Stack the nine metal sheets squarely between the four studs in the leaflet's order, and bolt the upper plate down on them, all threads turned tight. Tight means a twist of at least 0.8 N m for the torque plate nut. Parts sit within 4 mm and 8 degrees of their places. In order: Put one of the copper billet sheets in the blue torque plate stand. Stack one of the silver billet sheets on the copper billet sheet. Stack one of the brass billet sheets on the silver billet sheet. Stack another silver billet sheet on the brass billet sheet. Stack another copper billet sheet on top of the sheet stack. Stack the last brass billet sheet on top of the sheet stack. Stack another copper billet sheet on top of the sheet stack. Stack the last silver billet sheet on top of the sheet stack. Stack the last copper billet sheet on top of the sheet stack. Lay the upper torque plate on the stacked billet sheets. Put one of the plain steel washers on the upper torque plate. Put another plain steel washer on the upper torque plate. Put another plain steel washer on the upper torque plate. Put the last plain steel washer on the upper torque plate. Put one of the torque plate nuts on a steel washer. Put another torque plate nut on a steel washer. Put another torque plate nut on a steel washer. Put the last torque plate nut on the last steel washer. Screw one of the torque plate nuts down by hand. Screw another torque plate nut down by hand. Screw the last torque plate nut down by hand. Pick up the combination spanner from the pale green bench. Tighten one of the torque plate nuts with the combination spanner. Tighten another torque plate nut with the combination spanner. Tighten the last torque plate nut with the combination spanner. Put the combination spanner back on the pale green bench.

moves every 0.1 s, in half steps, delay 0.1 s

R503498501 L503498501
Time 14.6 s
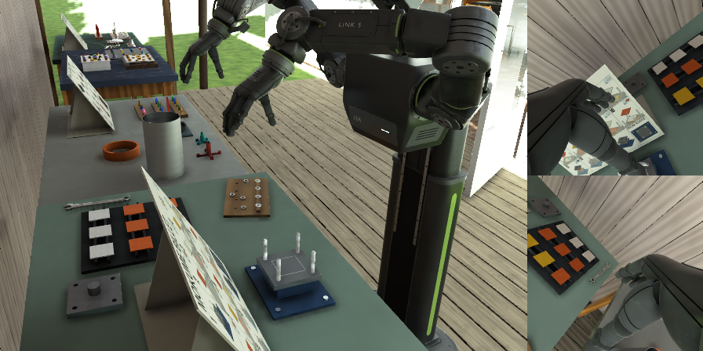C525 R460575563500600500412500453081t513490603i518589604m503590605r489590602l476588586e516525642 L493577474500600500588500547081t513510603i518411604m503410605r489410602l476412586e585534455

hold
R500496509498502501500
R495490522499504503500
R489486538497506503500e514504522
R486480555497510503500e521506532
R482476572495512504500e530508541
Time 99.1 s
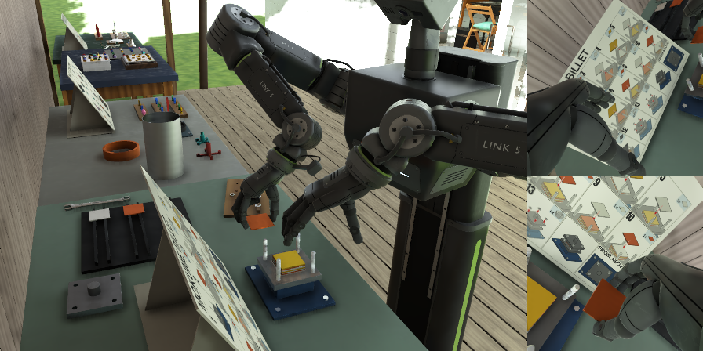C525 R499625461500600500406500466047t513508605i520568606m505568605r492535551l482533546e483540524 L522594400500600500599500487081t513510603i518411604m503410605r489410602l476412586e617557377

R578508425e571480391
R556516446e549498420
R532514470
hold
hold
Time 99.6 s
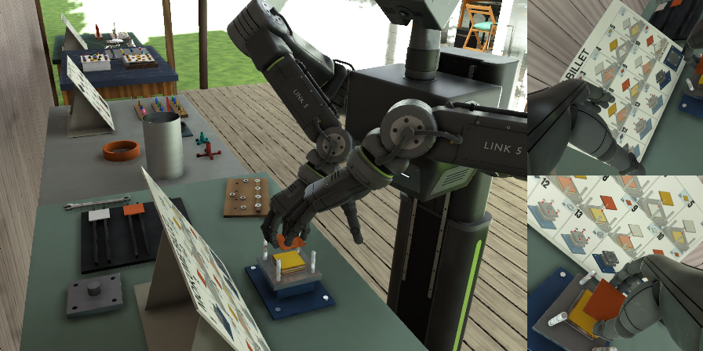C525 R512627448500600500406500465047t513508605i520568606m505568605r492535551l482533546e497535502 L522594400500600500599500488081t513510603i518411604m503410605r489410602l476412586e617557377

hold
hold
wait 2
R500500504
R499500507
hold
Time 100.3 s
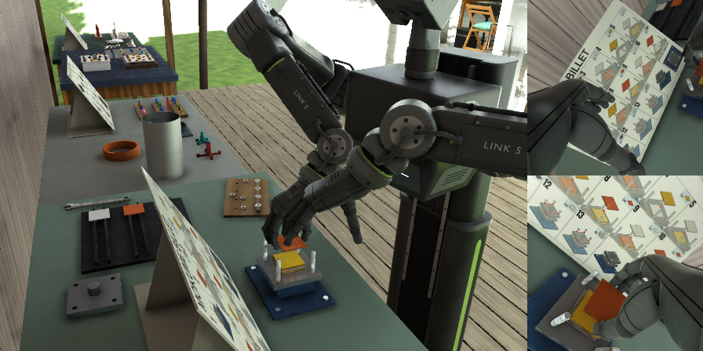C525 R512627447500600500406500465047t512508605i520568606m505568605r492535551l482533546e497536501 L522594400500600500599500487081t513510603i518411604m503410605r489410602l476412586e617558377

R500498504
hold
hold
R499520503500498500500
R499540503
R499554503500496500500
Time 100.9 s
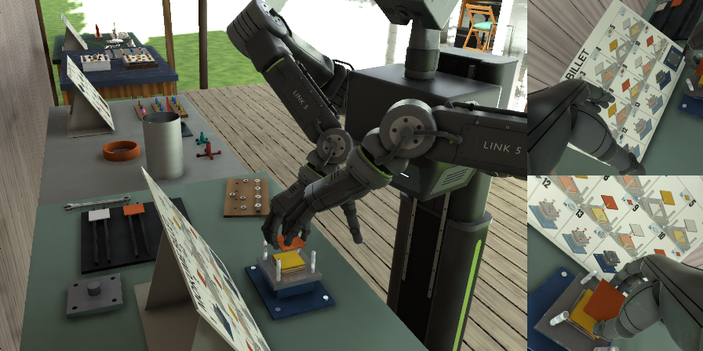C525 R512627448500600500406500465047t513508605i520568606m505568605r492535551l482533546e496536501 L522594400500600500599500487081t513510603i518411604m503410605r489410602l476412586e617558377

R499552503
R499536503
Rt501503500i500499500
Rt500501500m500499500
R502500504t500499500i500501500m500501500
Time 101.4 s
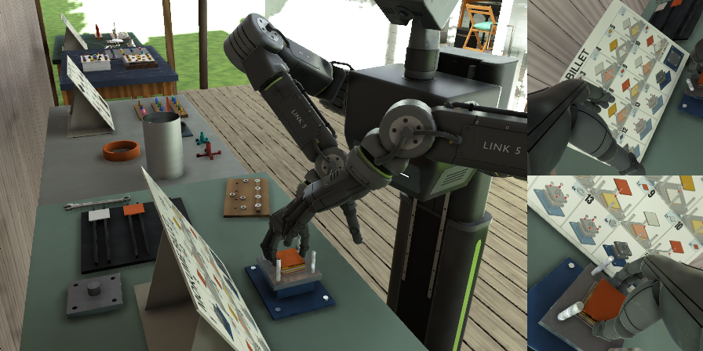C525 R512637448500600500407500463047t513508605i520568606m505568605r492535551l482533546e495542497 L522595400500600500599500487081t513510603i518411604m503410605r489410602l476412586e617558377

Rt500499500i500502500m500502500
Rt500498500i500503500m500503500
Rt500498500
Ri500502500m500502500
Ri500502500m500503500r500500502l500500501
Ri500502500
Rl500499502
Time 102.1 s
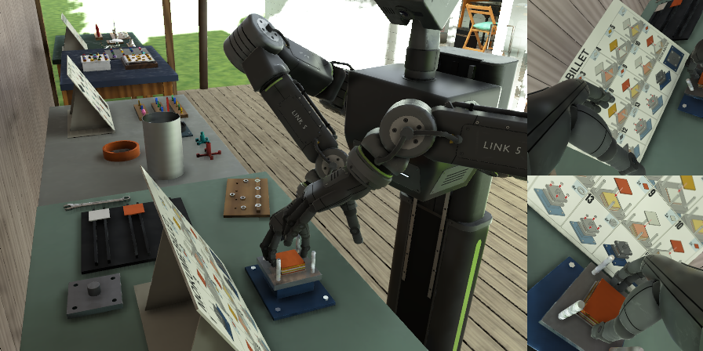C525 R512637448500600500407500463055t513505605i520572606m505573605r492535552l482533547e495542497 L522594400500600500599500487081t513510603i518411604m503410605r489410602l476412586e617558377

Rr500500502l500499502
hold
Rl500500501
Rr500500501
Rl500501501
R501486502r500499501
R501464502e506472517
R485440511e499458542
R461428525e489450571
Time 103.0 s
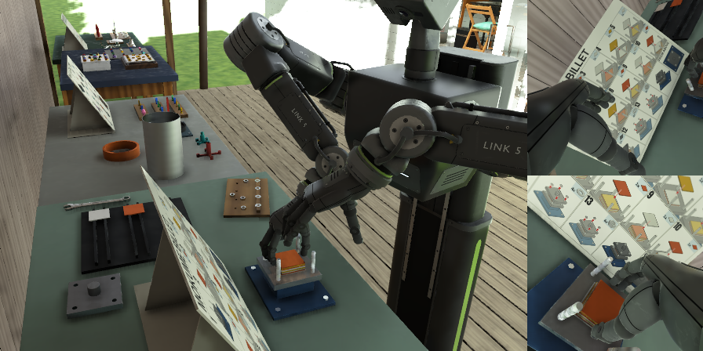C525 R512635448500600500407500463056t513505605i520573606m505574605r492534555l482533550e495541498 L522595400500600500599500487081t513510603i518411604m503410605r489410602l476412586e617558377

R430436543e472458597
R404460559500502500500e460476609
R390480572e455490618
R387488580500502500500
R394482590e456518643
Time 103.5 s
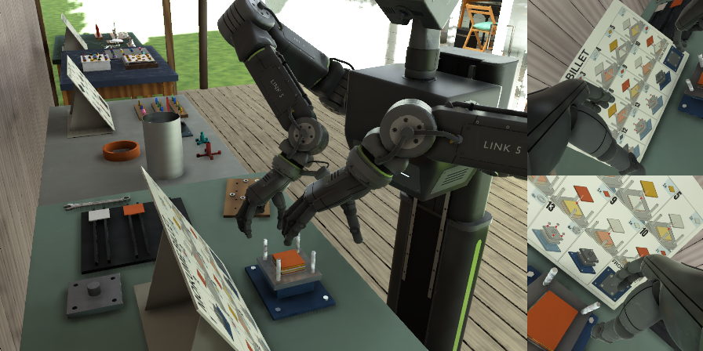C525 R498624456500600500407500464056t513505605i520573606m505574605r492534555l482533550e490534516 L522594400500600500599500487081t513510603i518411604m503410605r489410602l476412586e617557377

R404474599500502500500e464526657
R410470605e470544670
R410472607e482560671
R405484601e491576658
R395498588501502502500e494592637
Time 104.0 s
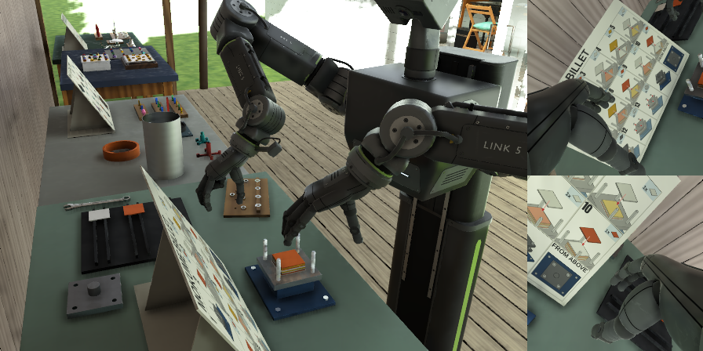C525 R477619475501600500407500464056t513505605i520573606m505574605r492534555l482533550e482539550 L522594401500600500599500487081t513510603i518411604m503410605r489410602l476412586e617557377

R387514574e497602609
R379526562e497600580
R375534558501502502500e500592562
R373536554e500572539
R375536553501504502500e500552524
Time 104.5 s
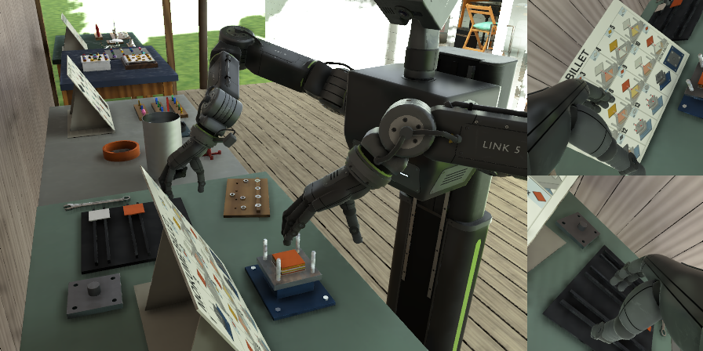C525 R453622490501600500406501465056t513505605i520573606m505574605r492534555l482533550e482559573 L522594401500600500599500487081t513510603i518411604m503410605r489410602l476412586e617558377

R375536553e497546512
R376536550e494536501
R376536550e491524491
R375536549
R375534549
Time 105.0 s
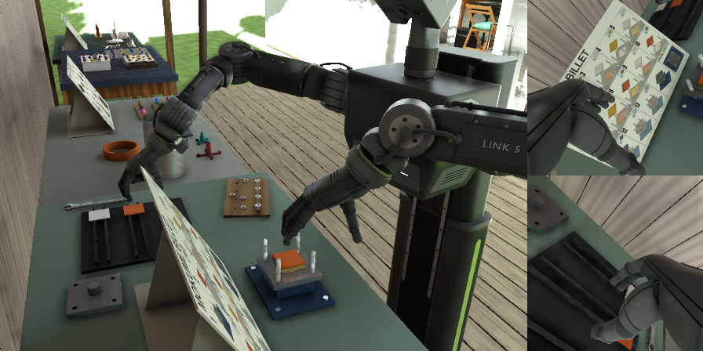C525 R427630501501600501406501466056t513505605i520573606m505574605r492534555l482533550e481568576 L522594401500600500599500487081t513510603i518411604m503410605r489410602l476412586e617557377

R376534546
R378536545499502503500
R396538537
R424540526
R456534514
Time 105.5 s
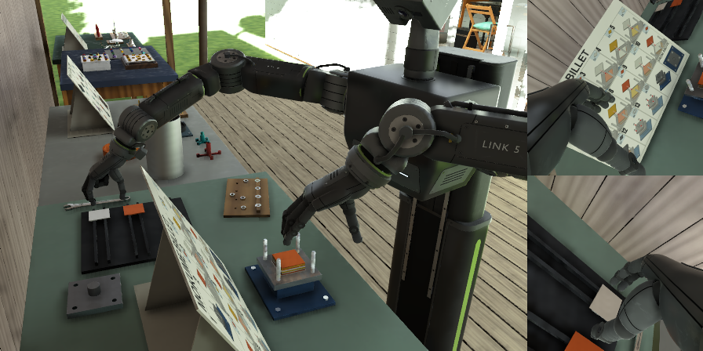C525 R402638512502600501406502467056t513505605i520573606m505574605r492534555l482533550e477573568 L522594401500600500599500487081t513510603i518411604m503410605r489410602l476412586e617558377

R480520505
R493508499
hold
hold
hold
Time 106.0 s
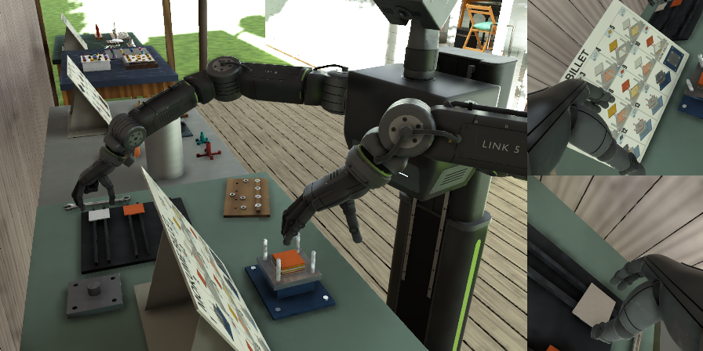C525 R396643514501600500406501467056t513505605i520573606m505574605r492534555l482533550e475576564 L522594401500600500599500487081t513510603i518411604m503410605r489410602l476412586e617558377

hold
hold
R505498496
R505496496
R505496496
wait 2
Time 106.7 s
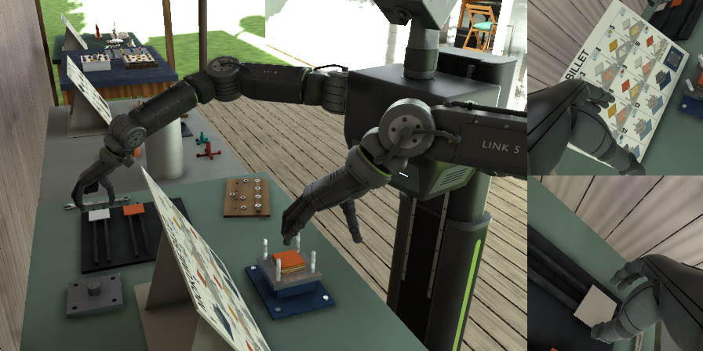C525 R396643513500600500406500467056t513505605i520573606m505574605r492534555l482533550e475576564 L522594401500600500599500487081t513510603i518411604m503410605r489410602l476412586e617558377

hold
R503514501
R503528503498500501500
R505536502e498514490
R505534502e498512490
R503524501e495506489
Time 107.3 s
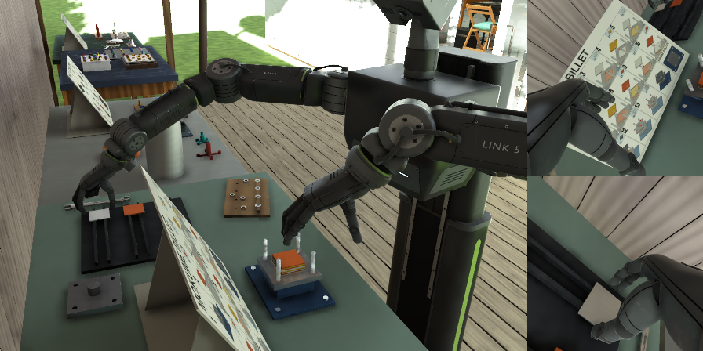C525 R396646513500600500406500467056t513505605i520573606m505574605r492534555l482533550e475577563 L522594401500600500599500487081t513510603i518411604m503410605r489410602l476412586e617558377

R503512501
hold
hold
hold
Ri500499500m500497500
Rt500503500i500496500m500495500
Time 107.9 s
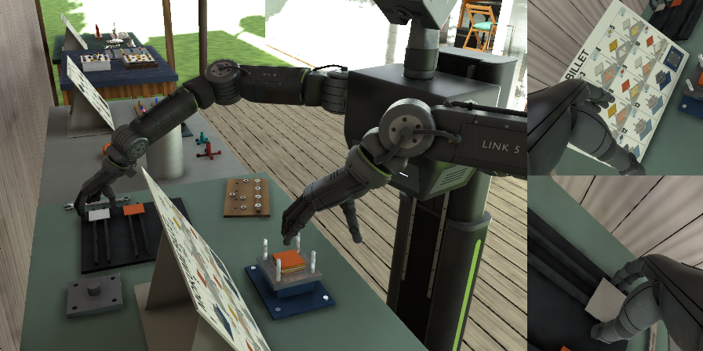C525 R396649513500600499406500467056t513505605i520573606m505574605r492534555l482533550e475578562 L522594401500600500599500487081t513510603i518411604m503410605r489410602l476412586e617558377

hold
Ri500496500m500495500
Rt500503500i500496500
Rm501500500
Ri500499500m500499500
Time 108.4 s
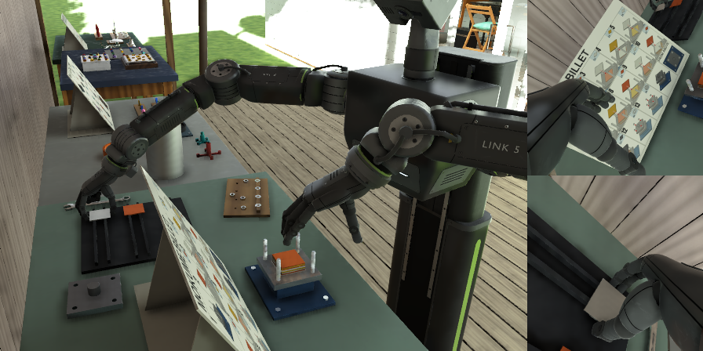C525 R396649513500600499406500467048t513508605i520568606m505568605r492534555l482533550e475578562 L522594401500600500599500487081t513510603i518411604m503410605r489410602l476412586e617558377

Rt500503500r500500498l501500498
Rt500504500m500497500
Rr500500497
Ri500498499l500500498
hold
Rr500501499
Ri500499500r500501499
R503498501
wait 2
R502498504
hold
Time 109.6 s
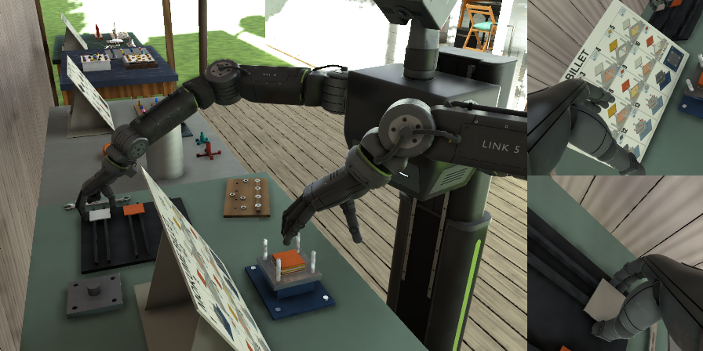C525 R396649513500600499406500467047t513508605i520568605m505568606r492534551l482533547e475578562 L522594401500600500599500487081t513510603i518411604m503410605r489410602l476412586e617558377

hold
hold
hold
R510478498
R521456493
R551442481
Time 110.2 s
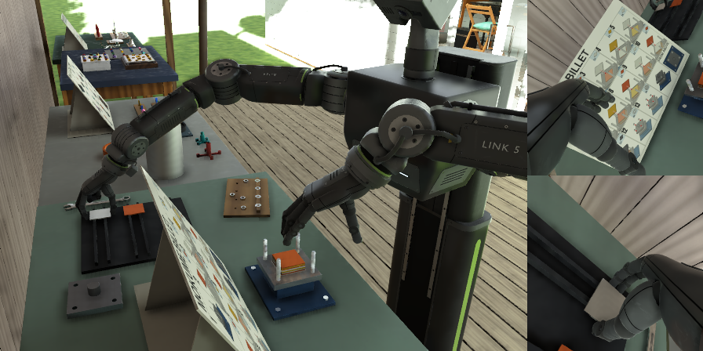C525 R396648513500600499406500467048t513508605i520568605m505568606r492534551l482533547e475578563 L522594401500600500599500487081t513510603i518411604m503410605r489410602l476412586e617558377

R581442470
R605448461
R618452455
R623454452e518480534
R625456451e516476526
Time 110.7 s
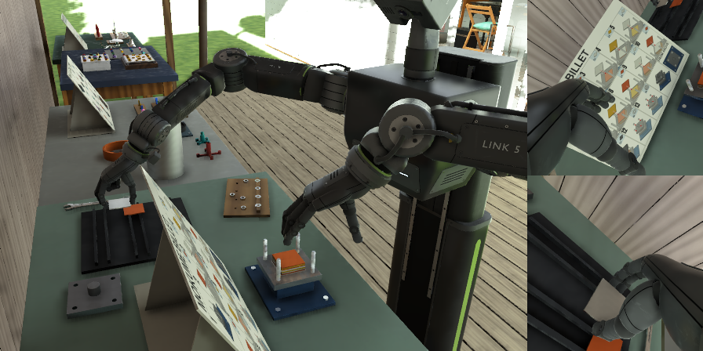C525 R414637506499600500406499467048t513508605i520568605m505568606r492534551l482533546e479572572 L522594401500600500599500487081t513510603i518411604m503410605r489410602l476412586e617558377

R625458451
R625460451
R625458451501498497500
R624458454
R624458454t501504499m499497499
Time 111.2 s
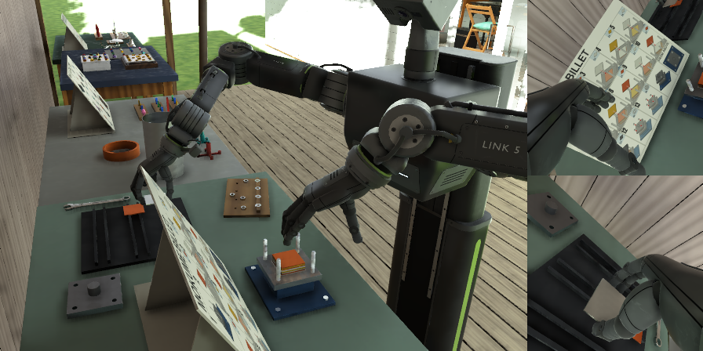C525 R439629496499600500406499467047t513508605i520568605m505568606r492534551l482533546e482568576 L522594401500600500599500487081t513510603i518411604m503410605r489410602l476412586e617558377

R624460454e489472472
R624460450e484466457
R624464445499498498500e482452438
R620474436e482430413
R613486426e487410381
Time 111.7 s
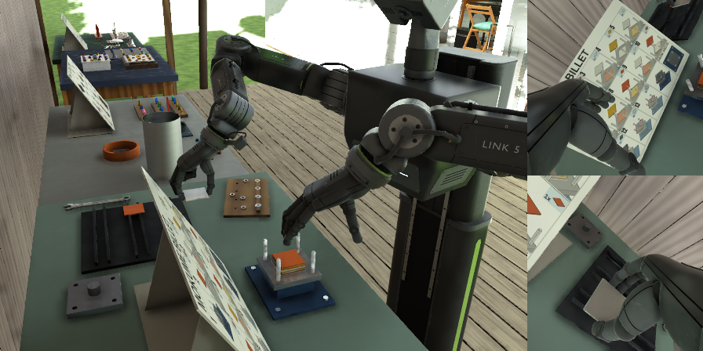C525 R464621486499600499406499466047t514508604i520568605m505567605r492534551l482533546e480562570 L522594401500600500599500487081t513510603i518411604m503410605r489410602l476412586e617558377

R601502414e495400350
R593516405e505412333
R589522402502498499500e520426323
R593522405e535438328
R601514412t499504500m501498499e551444338
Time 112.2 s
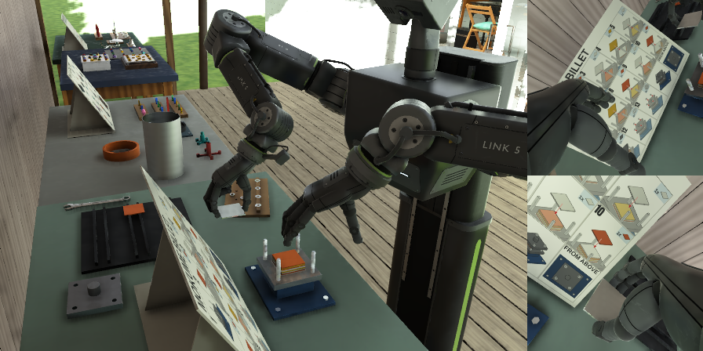C525 R484622467500600500406500466047t514508604i520568605m505567605r492534551l482533546e479545541 L522595400500600500599500487081t513510603i518411604m503410605r489410602l476412586e617557377

R609508421e567448348
R613504430e570462365
R610504438e563482383
R590510452e547502410
R564516466e531512433
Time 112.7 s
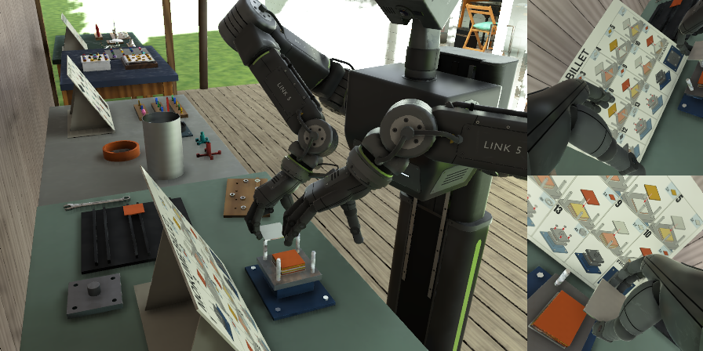C525 R506624451499600500406499465047t513508604i520568605m506568605r492534551l482533546e492535510 L522594400500600500599500487081t513510603i518411604m503410605r489410602l476412586e617557377

R536514483
hold
hold
hold
R501500502
hold
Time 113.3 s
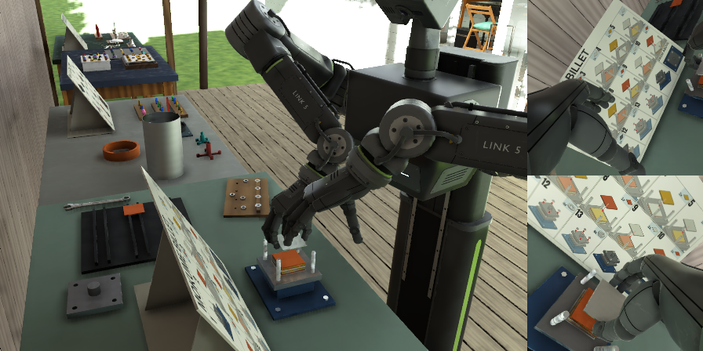C525 R513627448500600500406500465047t513508604i520568605m506568605r492534551l482533546e496536501 L522594400500600500599500487081t513510603i518411604m503410605r489410602l476412586e617557377

R499510503
R497528503
R496544502
R496552502
R498544501
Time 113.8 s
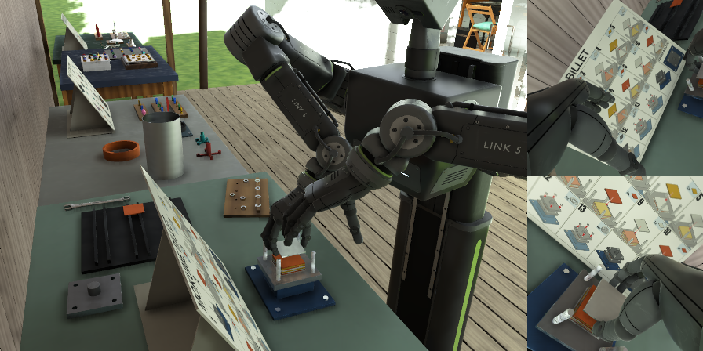C525 R512632448500600500406500465047t513508604i520568605m506568605r492534551l482533546e495539499 L522594400500600500599500487081t513510603i518411604m503410605r489410602l476412586e617557377

hold
R502510504t500502500i500499500m500499500
Rt500501500i500501500m500499500
Rt500499500m500501500
Rt500498500i500502500m500502500
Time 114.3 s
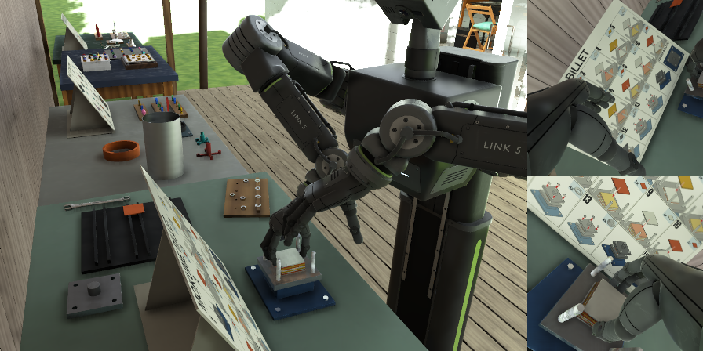C525 R512636448500600500406500465048t513508604i520569605m506568605r492534551l482533546e494543497 L522594400500600500599500487081t513510603i518411604m503410605r489410602l476412586e617557377

Rt500497500i500503500m500503500
Rt500497500i500503500m500503500
Rt500498500i500503500m500503500r500500502l500500501
Rm500503500
Rt500501500l500500502
Rt500501500r500500502
hold
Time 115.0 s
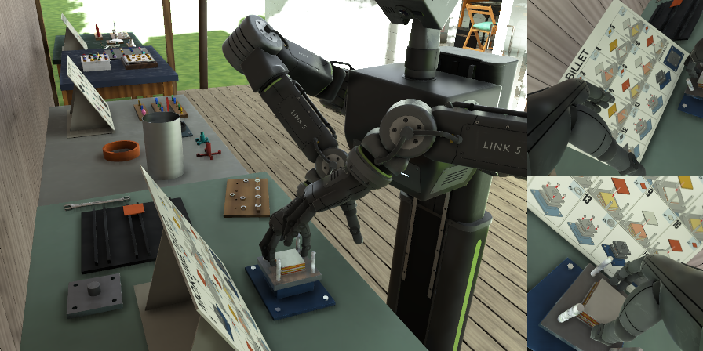C525 R512636448500600500406500465056t513505604i520573605m506573605r492534553l482533548e494543497 L522594400500600500599500487081t513510603i518411604m503410605r489410602l476412586e617557377

Rl500500501
Rr500500501l500500501
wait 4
R500500504
hold
hold
R499500503
hold
hold
R499476503
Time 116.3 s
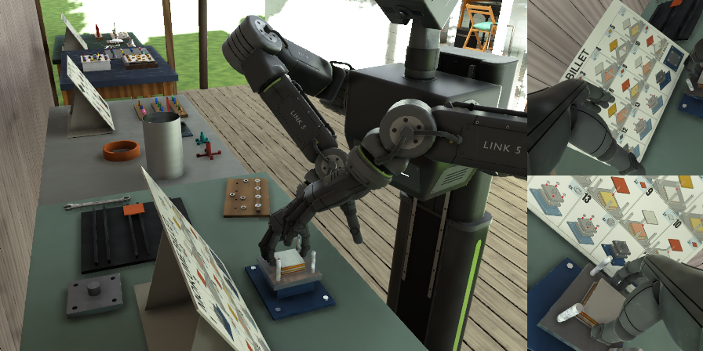C525 R512636448500600500406500465056t513505604i520573605m506574605r492534555l482533549e494543497 L522594400500600500599500487081t513510603i518411604m503410605r489410602l476412586e617557377

R496454506e504466527
R477434522
R454432539
R426450560
R407474576e460482615
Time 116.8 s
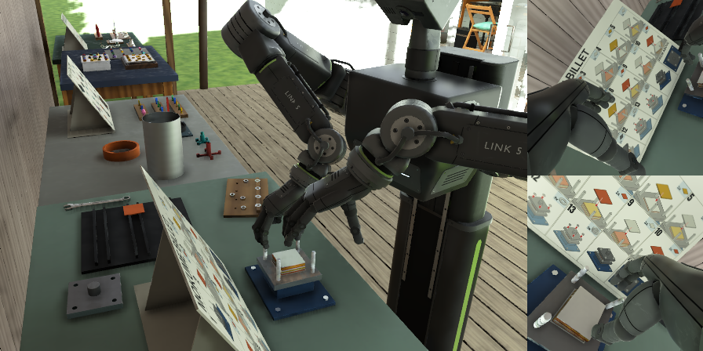C525 R507627451500600500406500465056t513505604i520573605m506574605r492534555l482533549e493537505 L522594400500600500599500487081t513510603i518411604m503410605r489410602l476412586e617557377

R398494584e458496618
R397502587e463504620
R400508590e458526629
R403512591e452556645
R405518594e456578654
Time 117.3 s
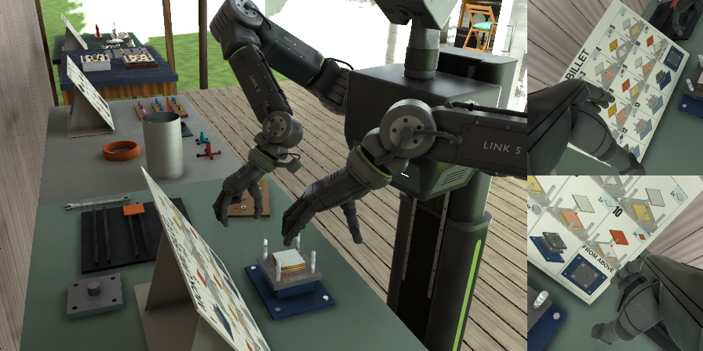C525 R486625468500600500406500465056t513505604i520573605m506574605r492534555l482533549e485536530 L522595400500600500599500487081t513510603i518411604m503410605r489410602l476412586e617558377

R405522596e469592657
R407524600e487602658
R406524598501502502500e503610655
R405522594e518612639
R401522592e530604623
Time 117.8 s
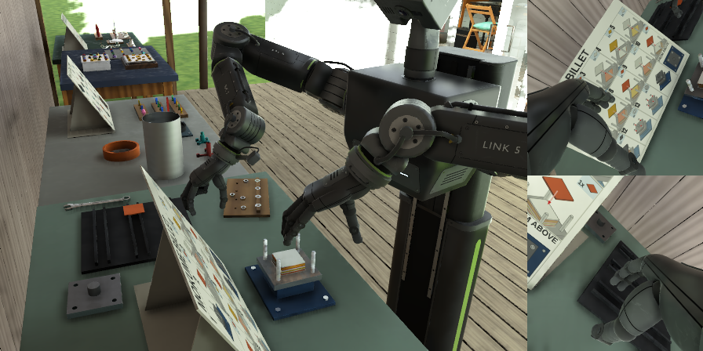C525 R466630487500600500406500465056t513505604i520573605m506574605r492534555l482533549e479554563 L522594401500600500599500487081t513510603i518411604m503410605r489410602l476412586e617558377

R396522585e534584599
R392522580501502502500e532558569
R387520576
R387518570
R386516568
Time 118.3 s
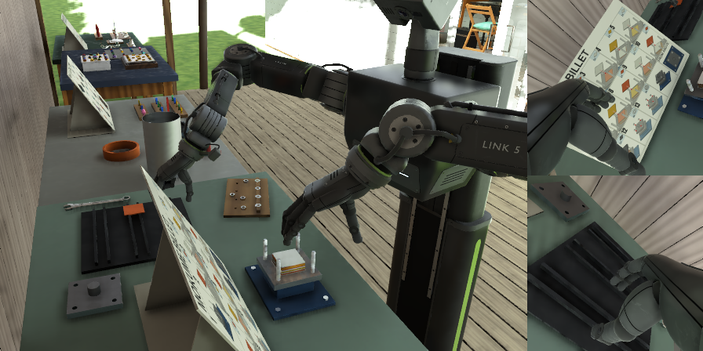C525 R444635504501600500406501466056t513505604i520573605m506574605r492534555l482533549e485570582 L522594401500600500599500487081t513510603i518411604m503410605r489410602l476412586e617558377

R385516566
R389518564
R395520559499502503500
R420528546
R445530529
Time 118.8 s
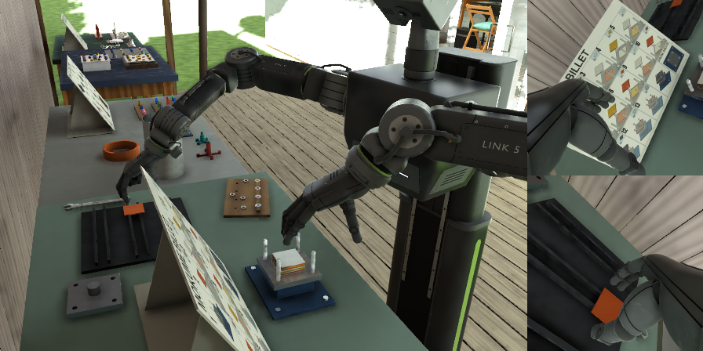C525 R421639517501600500406501466056t513505604i520573605m506574605r492534555l482533549e486573584 L522594401500600500599500487081t513510603i518411604m503410605r489410602l476412586e617558377

R471524513
hold
hold
hold
R502498499500500500500
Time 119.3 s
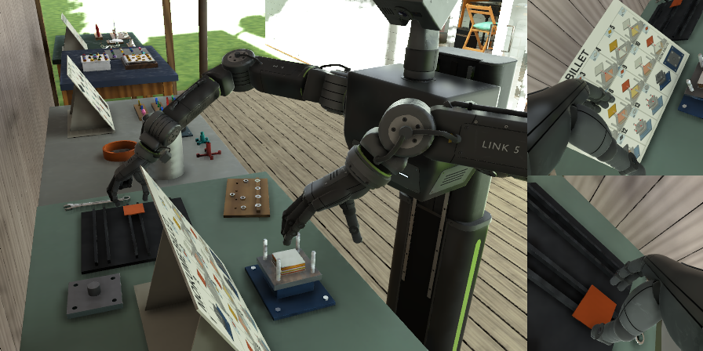C525 R415643520500600500406500467056t513505604i520573605m506574605r492534555l482533549e485574582 L522594401500600500599500487081t513510603i518411604m503410605r489410602l476412586e617558377

hold
R503498501
hold
R504506500
R506518499
R508530498
R509534500
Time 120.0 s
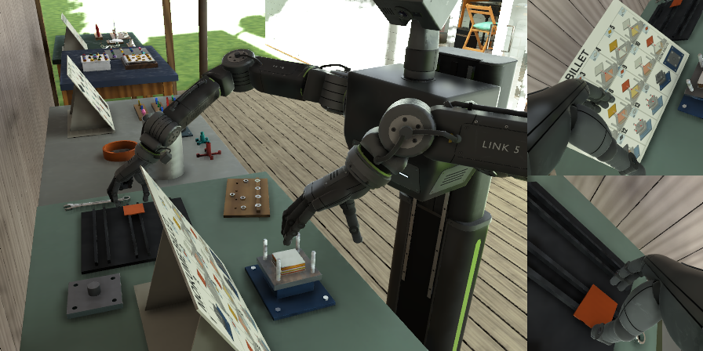C525 R416644520500600500406500467056t513505604i520573605m506574605r492534555l482533549e484575582 L522594401500600500599500487081t513510603i518411604m503410605r489410602l476412586e617558377

R507528501
R504516500
hold
hold
hold
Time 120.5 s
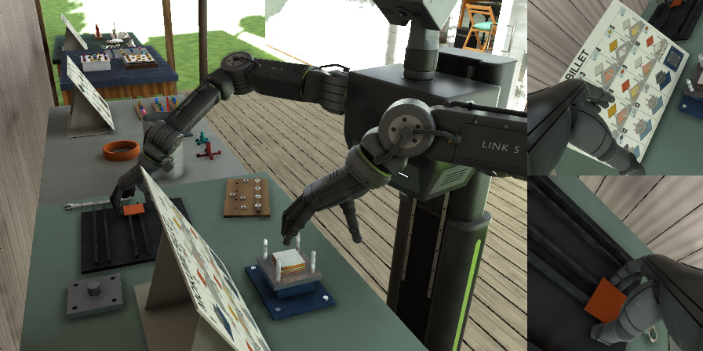C525 R416649520500600500406500467056t513505604i520573605m506574605r492534555l482533549e484576581 L522594401500600500599500487081t513510603i518411604m503410605r489410602l476412586e617558377

Rt500506500i500494500m500495500
hold
Rt500506500i500495500m500495500
Rt500502500i500499500m499500500
Rt500505500i500498500m500499500r500500499l501500499
Rr500500498l501500498
Ri500497500m500498500
Rt500505500r500500498l500500498
Rr500500498
hold
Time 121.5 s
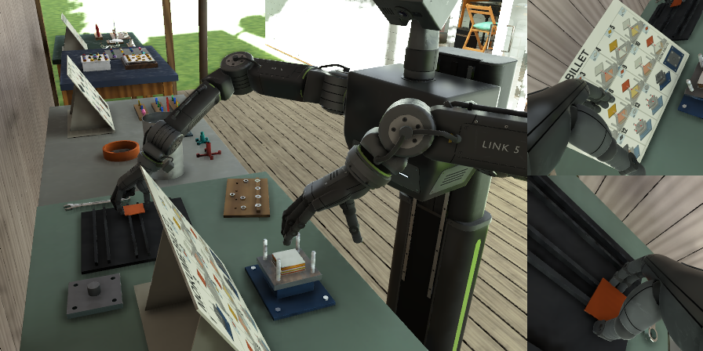C525 R416649520500600500406500467047t513510604i520569605m505569605r492534552l482533547e484576581 L522594401500600500599500487081t513510603i518411604m503410605r489410602l476412586e617558377

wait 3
R502498499
hold
hold
R511476495
R524456489
R553446471
R583450455
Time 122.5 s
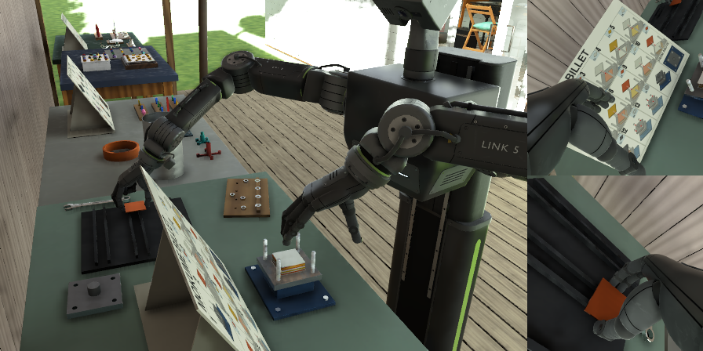C525 R418645519500600500406500467047t513510605i520569605m505570605r492534552l482533547e484576582 L522594401500600500599500487081t513510603i518411604m503410605r489410602l476412586e617558377

R607460440
R619466432t502505500i499497500r499501499l500501499
R622470431e494490492
R624472430e486484480
R623472428
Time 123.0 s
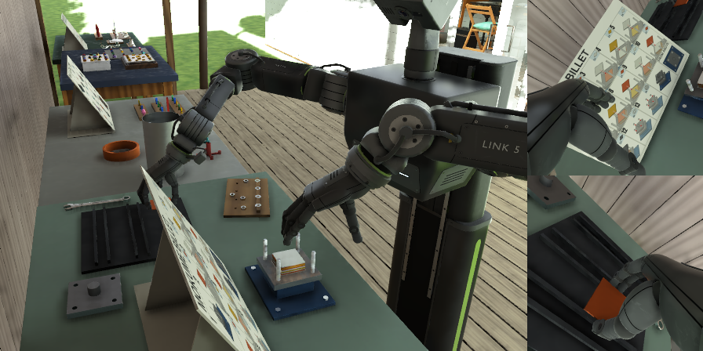C525 R440638506499600500406499467047t514510605i520569605m505569605r491535551l482534546e486574585 L522594401500600500599500487081t513510603i518411604m503410605r489410602l476412586e617558377

R622472426
R617470420t499504500
R613470415501498497500e456468414
R608468409e455446388
R603468404499498498500e463418367
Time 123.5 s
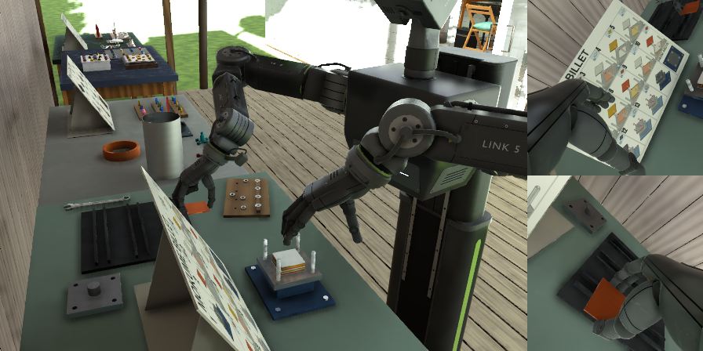C525 R464632490500600500406500467047t513509605i519569605m505569605r491535551l482534546e480571574 L522594401500600500599500487081t513510603i518411604m503410605r489410602l476412586e617557377

R603468402e476400348
R601468403500498500500e497390336
R602472405e519388331
R604476406e542390329
R608482409e565398329
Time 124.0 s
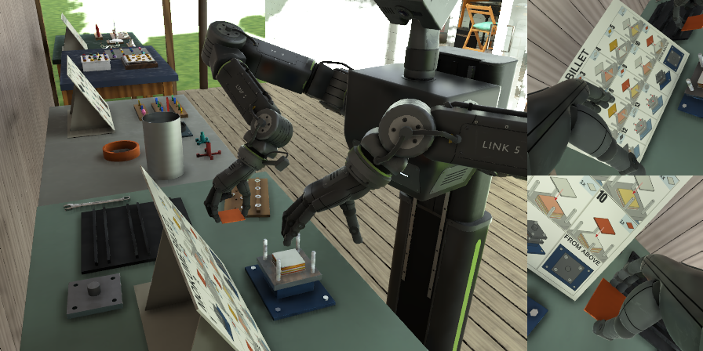C525 R484626470500600500406500466047t513509605i519569605m505569605r491535551l482534546e476551544 L522595400500600500599500488081t513510603i518411604m503410605r489410602l476412586e617557377

R609488412e582410337
R609494417e580440353
R606498423e570472373
R586508438499498498500e550500402
R564516457
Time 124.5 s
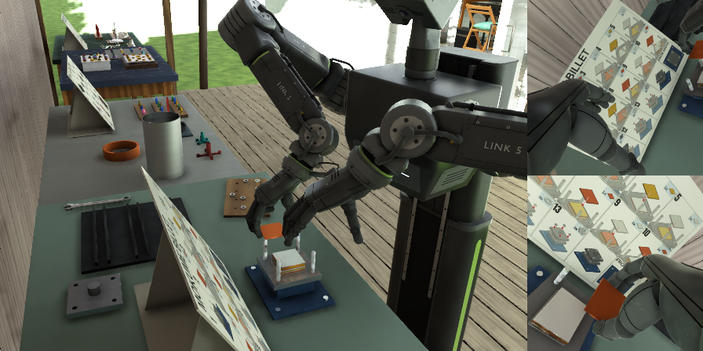C525 R506624452499600500406500466047t513509605i519569605m505569605r491535551l482534546e491535511 L522594400500600500599500487081t513510603i518411604m503410605r489410602l476412586e617557377

R536516477
hold
R506502499
hold
hold
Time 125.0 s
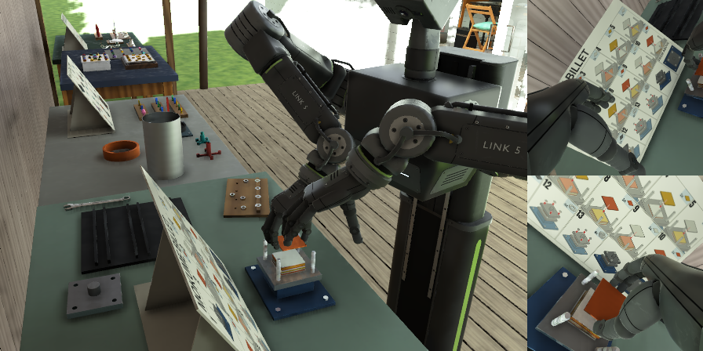C525 R513627447500600500406500465047t513509605i519569605m505569605r491535551l482534546e495537501 L522594400500600500599500487081t513510603i518411604m503410605r489410602l476412586e617557377

hold
hold
hold
R498498505
hold
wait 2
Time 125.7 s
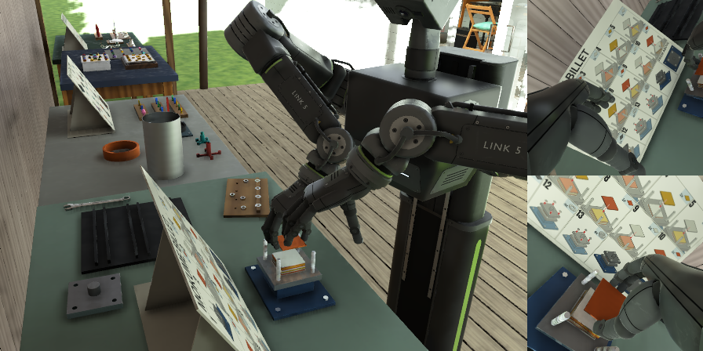C525 R513627448500600500406500465047t513509605i519569605m505569605r491535551l482534546e495537502 L522594400500600500599500487081t513510603i518411604m503410605r489410602l476412586e617557377

hold
R499518503
R500536504500498500500
R500550504
R500548504
R501534502
